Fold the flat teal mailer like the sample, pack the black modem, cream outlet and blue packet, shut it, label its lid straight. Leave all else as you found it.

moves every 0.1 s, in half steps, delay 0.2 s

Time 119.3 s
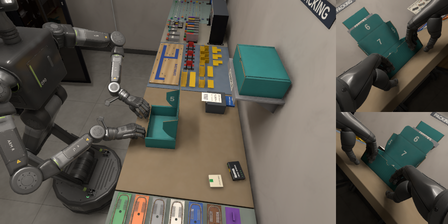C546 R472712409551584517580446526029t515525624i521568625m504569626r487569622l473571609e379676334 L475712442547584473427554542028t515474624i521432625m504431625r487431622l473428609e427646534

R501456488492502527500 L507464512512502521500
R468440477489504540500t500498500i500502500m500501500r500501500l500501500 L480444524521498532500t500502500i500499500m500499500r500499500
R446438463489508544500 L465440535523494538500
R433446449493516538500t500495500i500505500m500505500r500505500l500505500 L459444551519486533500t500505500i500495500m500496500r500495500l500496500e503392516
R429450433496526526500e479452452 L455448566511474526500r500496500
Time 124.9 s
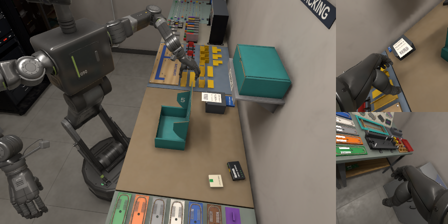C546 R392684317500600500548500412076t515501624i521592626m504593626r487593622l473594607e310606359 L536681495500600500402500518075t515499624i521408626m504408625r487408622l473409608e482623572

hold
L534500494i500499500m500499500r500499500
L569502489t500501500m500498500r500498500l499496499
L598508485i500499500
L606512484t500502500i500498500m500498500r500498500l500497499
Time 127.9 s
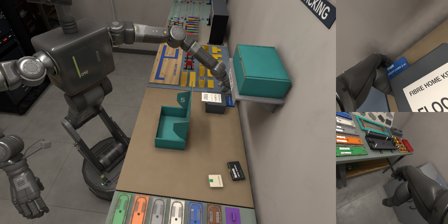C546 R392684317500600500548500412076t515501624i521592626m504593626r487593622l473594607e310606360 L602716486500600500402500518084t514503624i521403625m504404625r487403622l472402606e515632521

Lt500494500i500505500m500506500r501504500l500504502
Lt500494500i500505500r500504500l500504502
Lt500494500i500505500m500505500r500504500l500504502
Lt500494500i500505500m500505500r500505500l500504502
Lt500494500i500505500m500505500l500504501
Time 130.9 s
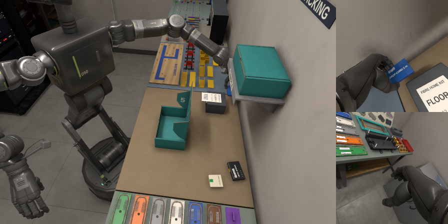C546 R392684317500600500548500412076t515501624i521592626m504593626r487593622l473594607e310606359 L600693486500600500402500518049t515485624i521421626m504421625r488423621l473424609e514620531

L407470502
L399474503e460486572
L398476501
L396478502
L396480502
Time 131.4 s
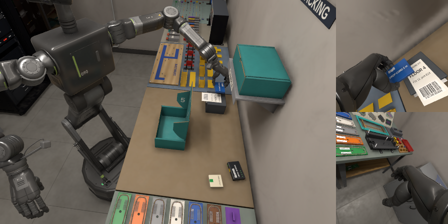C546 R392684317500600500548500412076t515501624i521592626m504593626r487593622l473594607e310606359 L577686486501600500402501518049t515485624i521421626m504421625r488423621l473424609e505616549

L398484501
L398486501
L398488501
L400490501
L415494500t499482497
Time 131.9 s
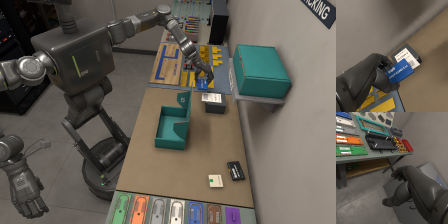C546 R392684317500600500548500412076t515501624i521592626m504593626r487593622l473594607e310606359 L550682486501600500402501518049t515485624i521421626m504421625r488423621l473424609e494619562

L435496500
L465500500
L489500500
hold
hold
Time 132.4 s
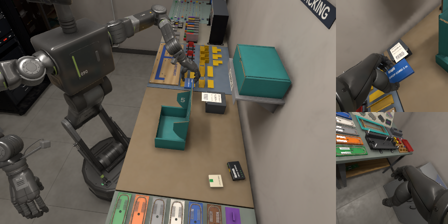C546 R392684317500600500548500412076t515501624i521592626m504593626r487593622l473594607e310606359 L536681487501600500402501518049t514485624i521421626m504421625r488422621l473424609e490620566

hold
hold
hold
L501502497
hold
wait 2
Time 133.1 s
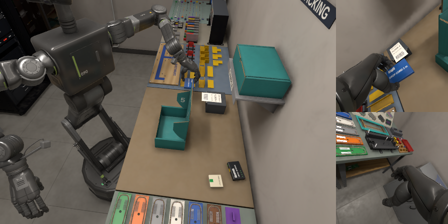C546 R392684317500600500548500412076t515501624i521592626m504593626r487593622l473594607e310606359 L536681486500600500402500518049t514485624i521421626m504421625r488422621l473424609e490620566

B500499502
B500498508
B500496517
B500494527
L501498497 B500492535
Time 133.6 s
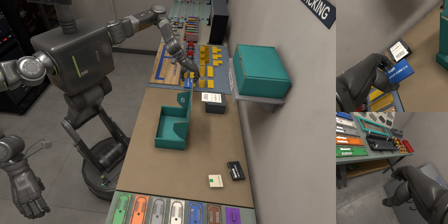C546 R395684317500600500550500414076t515501624i521592626m504593626r487593622l473594607e312606357 L535682489500600500401500515049t514485624i521421626m504421625r488422621l473424609e487620568

B500489543
B501487550
B501486556
B501485563
B501484568
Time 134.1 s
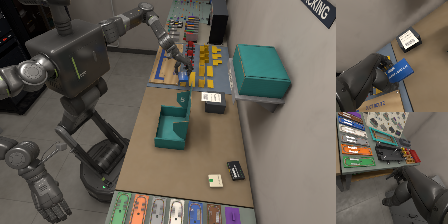C546 R417684313500600500565500424076t515501624i521592626m504593626r487593622l473594607e328606338 L525681507500600500400500498049t514485624i521421626m504421625r488422621l473424609e464620576

B501483572
B501482576
B501481578
B502480581
B502480581
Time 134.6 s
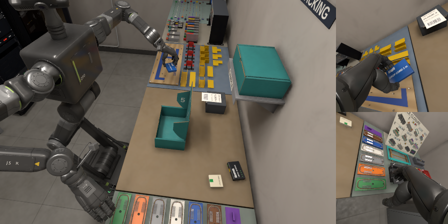C546 R453684316500600500583500445076t515501624i521592626m504593626r487593622l473594607e361606315 L502681532500600500405500470049t514485624i521421626m504421625r488422621l473424609e424620581

B502480580
B501481577
B501482575
Lt501482497m499505499r501502500 B501483572
B501484567
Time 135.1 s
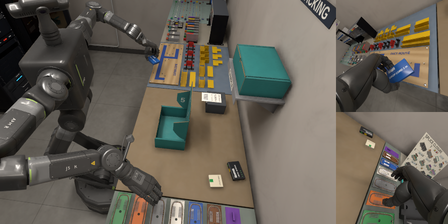C546 R490684329500600500596500472076t515501624i521592626m504593626r487593622l473594607e402606301 L472681550500600500418500443049t514485624i521421626m504421625r488422621l473424609e383620574

B501485562
B501487555
B501489547
B500490540
B500492532
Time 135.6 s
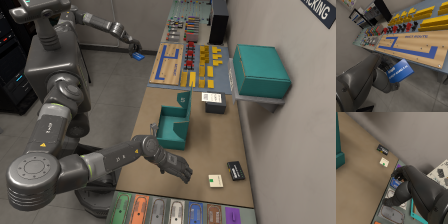C546 R513684346500600500600500494076t515501624i521592626m504593626r487593622l473594607e434606299 L446681558500600500433500426049t514485624i521421626m503421625r488422622l473424609e354620561

B500494524
B500497515
hold
hold
hold
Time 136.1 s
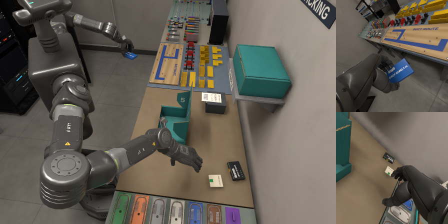C546 R521684353500600500600500502076t515501624i521592626m504593626r487593622l473594607e445606300 L437681559500600500439500421049t514485624i521421626m503421625r488422622l473424609e344620555

hold
hold
hold
R531506506500498500500
R564512511
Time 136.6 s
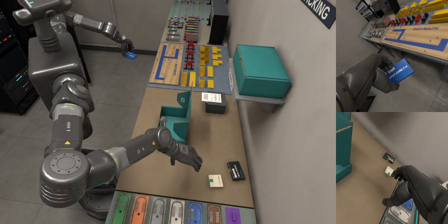C546 R520684353500600500600500502076t515501624i521592626m504593626r487593622l473594607e445606300 L437681559500600500439500421049t514485624i521421626m503421625r488422622l473424609e345620555

R588520516500496500500
R597522516500496500500
R599524515500496500500
R599524517500496500500
R597526516
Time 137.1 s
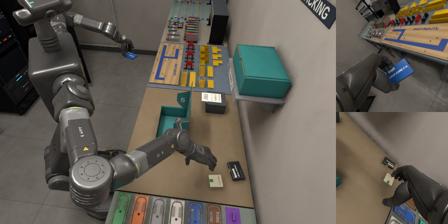C546 R541689357500600501600500505076t515501624i521592626m504593626r487593622l473594607e459621304 L437681559500600500439500421049t514485624i521421626m503421625r488422622l473424609e345620555

R597526516499496498500
R595530517499496498500
R597530516499496498500
R594532515499496498500
R592532514499496498500e560534576
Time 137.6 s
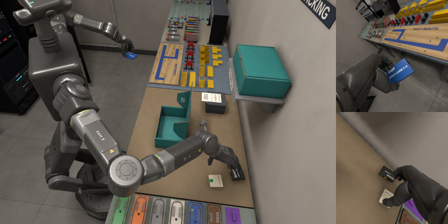C546 R566697361499600501600501509076t515501624i521592626m504593626r487593622l473594607e475637318 L437681559500600500439500421049t514485624i521421626m503421625r488422622l473424609e345620555

R577526512
R560518508498498496500
R533510505
R511502500
hold
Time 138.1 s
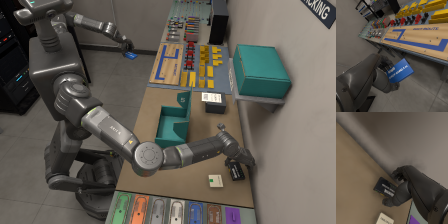C546 R583704364499600500599501512076t515501624i521592626m504593626r487593622l473594607e486644334 L437682559500600500439500421049t514485624i521421626m503421625r488422622l473424609e345620555

hold
R499498498500500500500
R500498500
hold
R500506500
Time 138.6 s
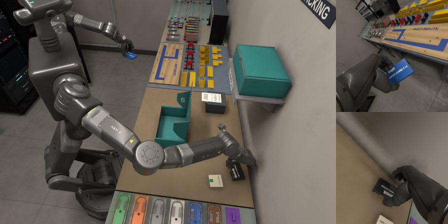C546 R583704364500600500599500512076t515501624i521592626m504593626r487593622l473594607e486644335 L437681559500600500439500421049t514485624i521421626m503421625r488422622l473424609e345620555

R502522499
R502538499
R501546502
R500542500
R500534500
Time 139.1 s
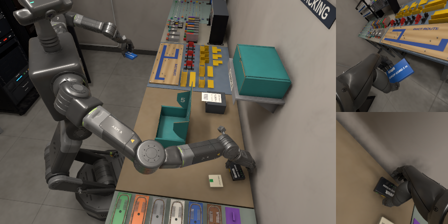C546 R584710364500600500599500512076t515501624i521592626m504593626r487593622l473594607e487647337 L437681559500600500439500421049t514485624i521421626m503421625r488422622l473424609e345620555

R499520498
hold
R498500501
hold
Rt500505500i500496500m500495500r500496500l500489502
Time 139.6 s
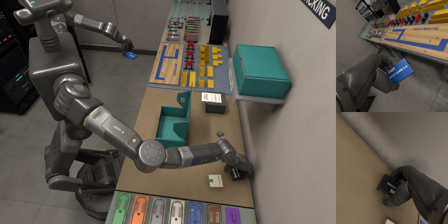C546 R584715364500600500599500512076t515501624i521592626m504593626r487593622l473594607e487649339 L437681559500600500439500421049t514485624i521421626m503421625r488422622l473424609e345620555

hold
Rt500505500i500496500m500495500r500496500l500491501
Rt500504500i500495500m500495500r500496500l500494500
Rt500504500m500495500r500496500l500494500
Rt500504500i500495500m500495500r500495500l500494500
Rt500504500i500495500m500495500r500495500l499494500
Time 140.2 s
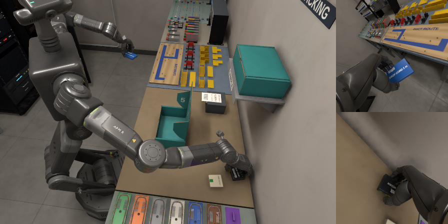C546 R584716364500600500599500512063t515508624i521585626m504585626r487587622l473580609e487649339 L437681559500600500439500421049t514485624i521421626m503421625r488422622l473424609e345620555

Rt500504500i500495500m500494500r500495500l499495500 Lt502482497i499510498m501505499r500502500
Rt500499500i500495500m500499500r500495500l500495500
Rt500505500i500499500m500499499r500494500l500504500
Rt500513499i500497500m500498499l500506500
Rt500520498i500494499m500496499r500498499l500505500
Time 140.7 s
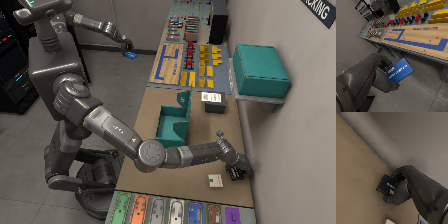C546 R584715364500600500599500512056t515509624i521580626m504580626r487579622l472572609e487649339 L437681559500600500439500421049t515485624i520420625m504421625r488422622l473424609e345620555

R500488500i500492499r501497499
R500468500t500519498i500490499m501493499l500498500
R499446498r501497500
R497434499
R497442499t499519497m500494499
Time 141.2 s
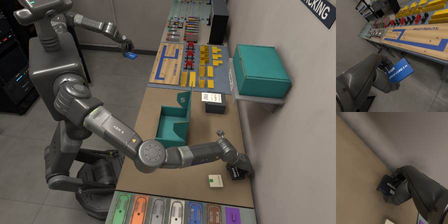C546 R584712364500600500599500512053t516512625i521580625m504580625r488579622l472576609e487647337 L437682559500600500439500421049t515485624i520420625m504421625r488422622l473424609e345620555

R500468500
R500490500 Lt500483497
hold
hold
R471482500
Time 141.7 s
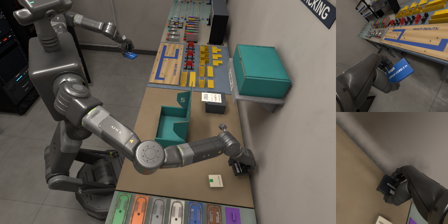C546 R584703364500600500599500512053t516512624i521580626m504580625r488579622l472576609e487644335 L437681559500600500439500421049t515485624i520421625m504421625r488422622l473424609e345620555

R439464496
R411454491
R397452491500502500500
R389458492
R386464494 Lt499482497i500510499
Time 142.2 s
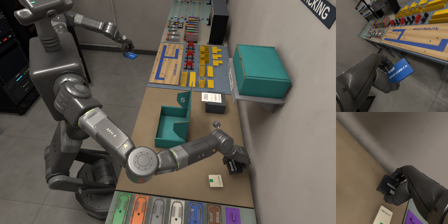C546 R572696363500600500599500511053t516512624i521580626m504580625r488579622l472576609e477638320 L437681559500600500439500421049t515485624i520421625m504421625r488422622l473424609e345620555

R384470495
R386472494501502502500
R386478494
R388482493
R401488494e443438475
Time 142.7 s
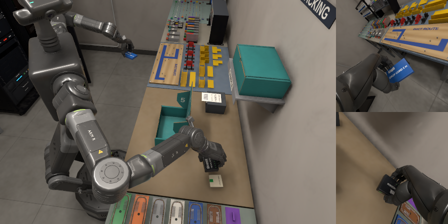C546 R543688361501600500600499510053t516512624i521580626m504580625r488579622l472576609e460621305 L437681559500600500439500421049t514485624i521421625m504421625r488422622l473424609e345620555

R421494495
R455498498
hold
hold
R503500501
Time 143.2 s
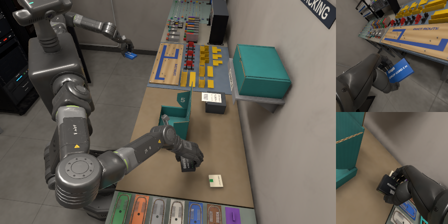C546 R523686359501600500600499510053t516512624i521580626m504580625r488579622l472576609e450611301 L437681559500600500439500421049t514485624i521421625m504421625r488422622l473424609e345620555

hold
hold
B500500499
B499500491
B497501476
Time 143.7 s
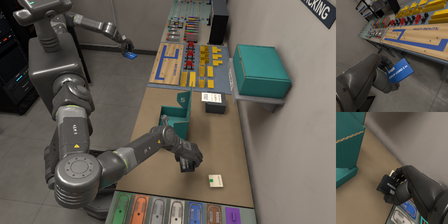C546 R523687359500600500600500510053t516512624i521580626m504580625r488579622l472576609e450611301 L437681559500600500439500421049t514485624i521421625m504421625r488422622l473424609e345620555

B495502459
B494502447
B493502438
B492502435
B492502435
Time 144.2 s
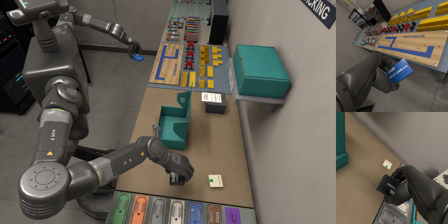C546 R508687339500600500600500494053t516512624i521580626m504580625r488579622l472576609e426611293 L455681550500600500427500432049t514485624i521421625m504421625r488422622l473424609e363620561

B494502443
B495502453
B496501468
B498500484
hold
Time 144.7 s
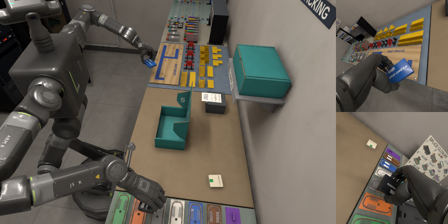C546 R485686318500600500597500474053t516512624i521580626m504580625r488579622l472576609e396611289 L475681536500600500415500448049t514485624i521421625m504421625r488422622l473424609e387620564

Rt501519498r500497499
hold
hold
hold
R498500536500498500500
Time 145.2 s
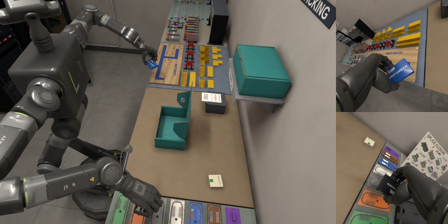C546 R484687317500600500596500473053t516512625i521580626m504580625r488579621l472576609e395611289 L476681535500600500414500448049t514485624i521421625m504421625r488422622l473424609e388620564

R497504573
R500506603500496500500 Lt501482497i500510499
R502506608500496500500
R503506615500496500500
R503506615500496500500
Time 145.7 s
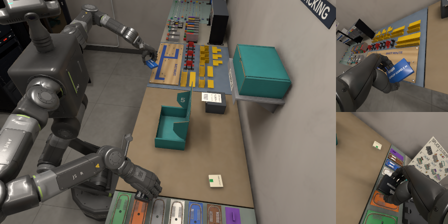C546 R483688335500600500597500476053t516512625i521580626m504580625r488579621l472576609e403619289 L475681535500600500414500448049t514485624i521420625m504421625r488422622l473424609e388620564

R506506613500494500500
R508506612500494500500
R508504612t499519498e599582555
R511502613500496500500
R512502611498494501500
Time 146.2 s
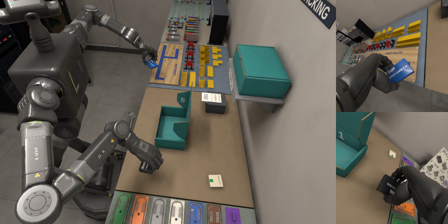C546 R485690365500600500598500479053t516512625i521580626m504580625r488579621l472576609e425642298 L476681535500600500414500448049t514485624i521420625m504421625r488422622l473424609e388620564

R513502613501494502500
R514500610500496500500
R514500610500496500500e579540600
R516500611500494500500e572528604
R523498606e563520603
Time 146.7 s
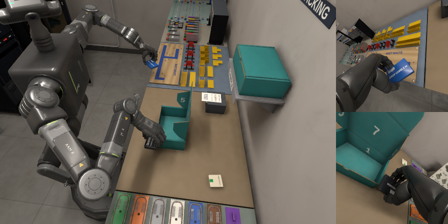C546 R488690394500600500599500483053t516512625i521580626m504580625r488579621l472576609e448657321 L476682535500600500414500448049t514485624i521420625m504421625r488422622l473424609e388620564

R542502586500496500500e549510586
R565508559500494500500e535500559
R578530527e515500528
R576554504e500508511
R558578492e489518500
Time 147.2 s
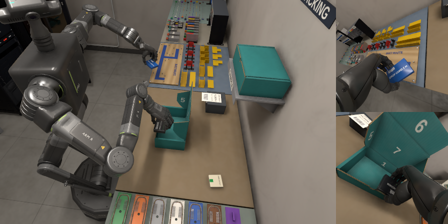C546 R500693414499600499599500487053t516512625i521580626m504580625r488579621l472576609e459659340 L476682536500600500414500448049t514485624i521420625m504421625r488422622l473424609e388620564

R533592490
R514584492
R504566494t499514498i500493499m500495499r500498500
R502536495t500505500i500498500m500498500r500499500
R501514497t500499500i500501500m500501500r500501500l500501500
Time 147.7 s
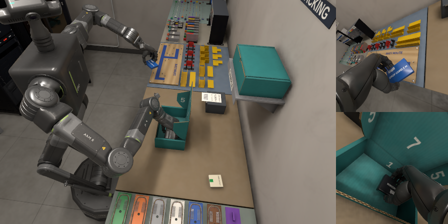C546 R509713413500600499599500488053t516512625i521580626m504580625r488579621l472576609e456665342 L476682535500600500414500448049t514485624i521420625m504421625r488422622l473424609e388620564

Rt500499500r500501500l500502500
Rt500499500i500502500m500502500r500502500l500503500
Rt500498500i500503500m500503500r500503500l500503500
Rt500495500i500506500m500506500r500507500l500507500
Ri500506500m500507500r500507500l501510500
Rr500505500
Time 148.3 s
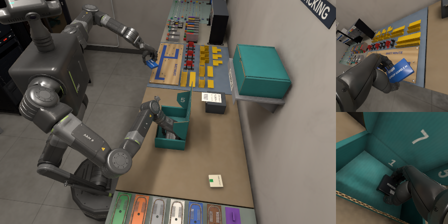C546 R509715413500600500599500488060t516508625i521583626m504583626r487583622l472579609e455666342 L476682535500600500414500448049t514485624i521420625m504421625r488422622l473424609e388620564

Rt499499500
hold
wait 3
R498498496
hold
R498498496 Lt502482497i500510499m499505499r499503500
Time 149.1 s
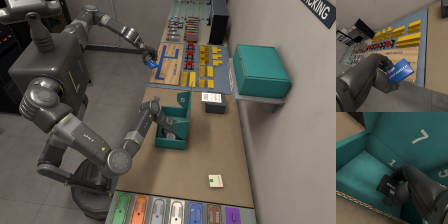C546 R509715413500600499599500488070t515504625i521588626m504589626r487589622l473589609e455666342 L476682535500600500414500448049t514485624i521420625m504421625r488422622l473424609e388620564

hold
hold
hold
R497478499
R495454498
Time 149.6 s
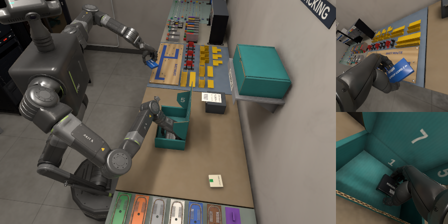C546 R509715413500600500599500488070t515504625i521588626m504589626r487589622l473589609e455666341 L476682535500600500414500448049t516485624i521420625m503421625r487422622l473424609e388620564

R493432499e516474493
R487422499e519470494
R477418502e518470496 Lt500482497r501503500
R466424502r500501500l499503499
R444442503500498500500
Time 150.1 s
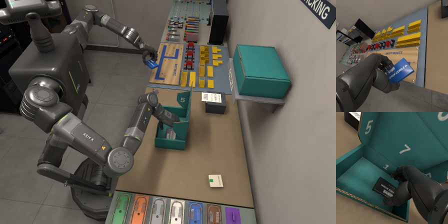C546 R506699413500600500599500488070t515504625i521588626m504589626r487589622l473589609e459660340 L476682535500600500414500448049t516485624i521420625m503421625r487423622l473424609e388620564

R425468494t500499500i500501500m500501500r500501500
R427484464500496500500r500501500
R442492429i500502500m500501500r500501500l500501500 Lt499482497
R461496401501496502500r500501500e446478402
R477500388501496502500t500499500i500502500m500502500r500502500e434464389
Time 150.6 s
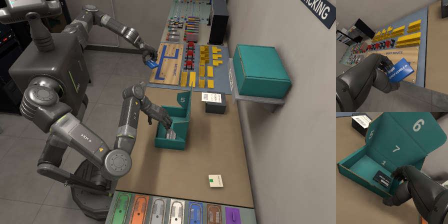C546 R491690407501600500599499490071t515504625i521589626m504590626r487590622l472592608e455659332 L476682536500600500414500448049t515485624i521420625m503421625r488423622l473424609e388620564

R498502387500496500500l500501500e427456394
R518506392500494500500t500498500e425452409
R544510402r500501500e436454430
R565512410501496502500i499501500m500501500r500501500l500502499
R582516422500496500500
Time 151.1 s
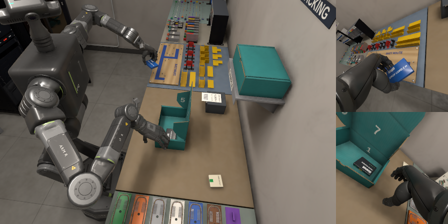C546 R492691379500600500600500494075t515502625i522591626m504592626r487592622l473592608e437649307 L476681535500600500414500448049t515485624i521420625m503421625r488422622l473424609e388620564

R590516432500496500500t500499500i500502500m500501500r500501500
R596518440500496500500i500501500m500501500
R599518447t500499500i500501500m500501500r500501500l499503499
R602518455499498498500
R606516462499498498500t500499500i500501500m500501500r500501500l499503499 Lt498482497r500504499
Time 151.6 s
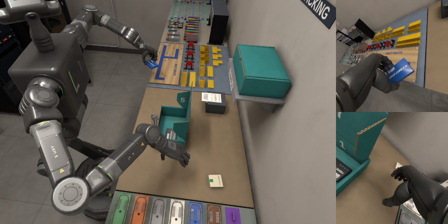C546 R515696362499600500600501497078t515501625i521593626m504593626r487593622l473592608e436646305 L476682535500600500414500448049t515485624i521420625m503421625r488422622l473424609e388620564

R605518466499498498500e550506539
R608518472499498498500m500501500r500501500
R609518476499498498500
R605518480499498498500
R592514486499498498500
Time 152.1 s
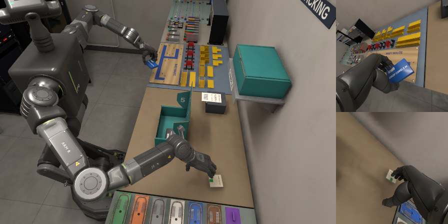C546 R543701353499600500600501499080t515500625i521594626m504594626r487594622l472595607e449648316 L476682535500600500414500448049t513485624i521421625m503421625r487422622l473424609e388620564

R575512491
R542506497
hold
hold
Lt501482497r501503499
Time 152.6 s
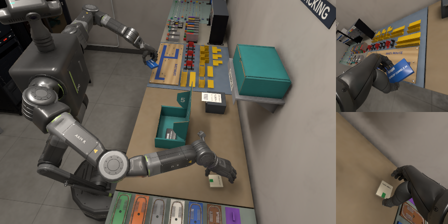C546 R559704351500600500600500500080t515500625i521594626m504594625r487595622l472595607e459648329 L476682535500600500414500448049t513485624i521421625m503421625r487422622l473424609e388620564

hold
hold
hold
R501498502
hold
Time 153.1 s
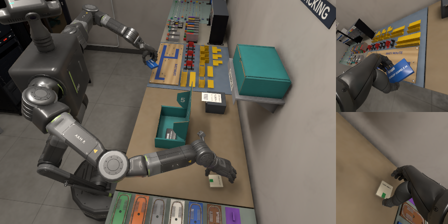C546 R559704351500600499600500500080t515500625i521594626m504594625r487595622l472595607e459648329 L476682535500600500414500448049t514485624i521421625m503421625r488422622l473424609e388620564

hold
R497498499
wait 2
R497514499500498500500
R497532499
R497544499
